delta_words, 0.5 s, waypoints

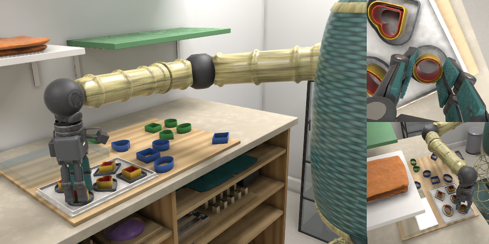R -273 422 797, 1 100 0, 0 0 -100, 41. Camera 469, -1 31 95, 100 4 0

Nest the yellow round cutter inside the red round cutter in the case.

R away 1 tipaway 0 open 13
